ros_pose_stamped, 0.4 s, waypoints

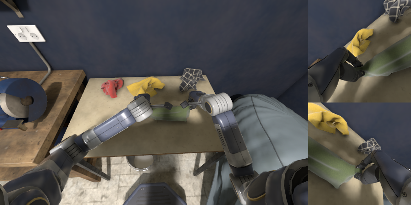R 506 -221 887, 14 0 -99, 99 1 14, 1, tips 14 35 125, 22 49 125, 8 52 127, -12 47 122, -28 49 109. L 501 13 888, 15 0 -99, -99 0 -15, 2, tips 13 -36 125, 21 -52 126, 5 -53 126, -13 -47 122, -28 -49 109. Base. Head -3 50. Camera 111 -5 1402, 64 -3 -77, -5 -100 0
right_pose: {position: {x: 0.5055, y: -0.2207, z: 0.8873}, orientation: {x: 0.703, y: 0.708, z: 0.050, w: 0.053}}
right_gripper: {position: 0.0009}
right_thumb: {thumb_x: 0.0142, thumb_y: 0.0350, thumb_z: 0.1251}
right_index: {index_x: 0.0222, index_y: 0.0494, index_z: 0.1254}
right_middle: {middle_x: 0.0083, middle_y: 0.0525, middle_z: 0.1267}
right_ring: {ring_x: -0.0123, ring_y: 0.0471, ring_z: 0.1220}
right_little: {little_x: -0.0278, little_y: 0.0488, little_z: 0.1092}
left_pose: {position: {x: 0.5010, y: 0.0127, z: 0.8878}, orientation: {x: -0.706, y: 0.704, z: -0.053, w: 0.051}}
left_gripper: {position: 0.0017}
left_thumb: {thumb_x: 0.0134, thumb_y: -0.0356, thumb_z: 0.1248}
left_index: {index_x: 0.0206, index_y: -0.0516, index_z: 0.1260}
left_middle: {middle_x: 0.0050, middle_y: -0.0529, middle_z: 0.1265}
left_ring: {ring_x: -0.0125, ring_y: -0.0470, ring_z: 0.1220}
left_little: {little_x: -0.0278, little_y: -0.0488, little_z: 0.1090}
base: {forward: 0.0000, left: 0.0000, turn_left: 0.000}
head: {pan: -0.054, tilt: 0.872}

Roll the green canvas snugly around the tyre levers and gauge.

right_pose: {position: {x: 0.5247, y: -0.2552, z: 0.8874}, orientation: {x: 0.701, y: 0.705, z: 0.076, w: 0.076}}
right_gripper: {position: 0.0000}
right_thumb: {thumb_x: 0.0194, thumb_y: 0.0727, thumb_z: 0.1064}
right_index: {index_x: 0.0184, index_y: 0.0301, index_z: 0.1162}
right_middle: {middle_x: 0.0047, middle_y: 0.0399, middle_z: 0.1206}
right_ring: {ring_x: -0.0123, ring_y: 0.0478, ring_z: 0.1219}
right_little: {little_x: -0.0277, little_y: 0.0493, little_z: 0.1092}
left_pose: {position: {x: 0.5210, y: -0.0216, z: 0.8887}, orientation: {x: -0.704, y: 0.702, z: -0.081, w: 0.078}}
left_gripper: {position: 0.0000}
left_thumb: {thumb_x: 0.0193, thumb_y: -0.0721, thumb_z: 0.1077}
left_index: {index_x: 0.0191, index_y: -0.0298, index_z: 0.1160}
left_middle: {middle_x: 0.0050, middle_y: -0.0403, middle_z: 0.1200}
left_ring: {ring_x: -0.0125, ring_y: -0.0476, ring_z: 0.1219}
left_little: {little_x: -0.0275, little_y: -0.0491, little_z: 0.1087}
base: {forward: 0.0002, left: 0.0000, turn_left: 0.000}
